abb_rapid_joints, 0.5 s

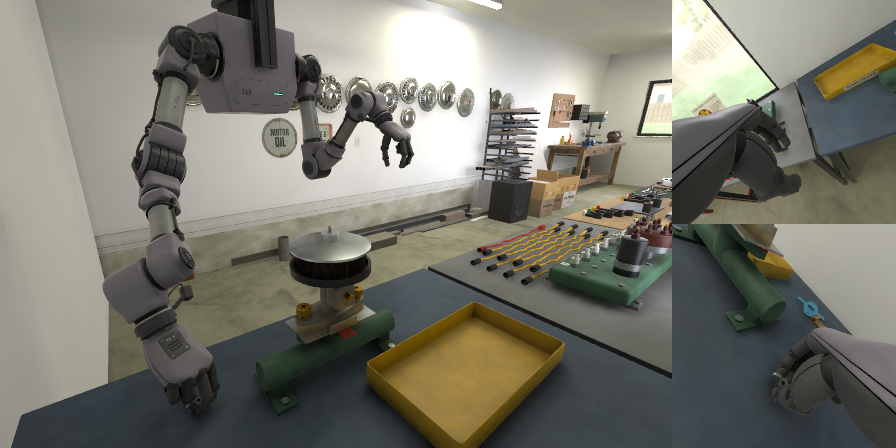R joints 19 27 45 55 -39 -47, 498 -500 14, -1 0 -100, 98 17 -1, 12, tips 15 33 124, 22 60 125, 5 61 125, -12 43 56, -28 40 51. L joints 3 0 138 0 -105 0, 410 270 342, 0 0 -100, -100 0 0, 41, tips 15 -19 124, 23 -75 126, 5 -75 125, -11 -40 66, -27 -38 59. Torso joints 683. Base. Camera 970 -671 466, -63 72 -30, 75 66 -1
T_ROB_R: MoveAbsJ [19.3,26.5,45.0,54.9,-39.3,-47.0], vmax, fine, tool0;
T_ROB_R: g_MoveTo 12.3;
T_ROB_R: Set_thumb [14.7,33.2,124.0];
T_ROB_R: Set_index [21.6,60.0,124.6];
T_ROB_R: Set_middle [5.0,60.9,125.0];
T_ROB_R: Set_ring [-11.8,43.1,56.1];
T_ROB_R: Set_little [-27.8,40.3,50.9];
T_ROB_L: MoveAbsJ [3.4,-0.2,138.4,-0.2,-104.8,-0.2], vmax, fine, tool0;
T_ROB_L: g_MoveTo 41.1;
T_ROB_L: Set_thumb [15.3,-18.6,124.0];
T_ROB_L: Set_index [23.0,-74.7,125.7];
T_ROB_L: Set_middle [5.0,-74.8,125.3];
T_ROB_L: Set_ring [-11.3,-40.1,66.4];
T_ROB_L: Set_little [-27.0,-37.5,59.4];
Set_torso [682.9];
Set_base [0.0,0.0,0.0];

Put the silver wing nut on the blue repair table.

T_ROB_R: g_MoveTo 37.4;
T_ROB_R: Set_thumb [14.6,19.6,123.9];
T_ROB_R: Set_index [22.7,76.9,125.0];
T_ROB_R: Set_middle [5.0,73.6,125.0];
T_ROB_R: Set_ring [-11.8,42.1,61.1];
T_ROB_R: Set_little [-27.8,39.3,54.9];
T_ROB_L: g_MoveTo 41.7;
T_ROB_L: Set_thumb [15.4,-18.5,124.0];
T_ROB_L: Set_index [23.3,-74.8,125.7];
T_ROB_L: Set_middle [5.0,-75.4,125.1];
T_ROB_L: Set_ring [-11.3,-40.5,66.3];
T_ROB_L: Set_little [-27.0,-37.5,59.7];
Set_base [0.1,0.0,0.0];
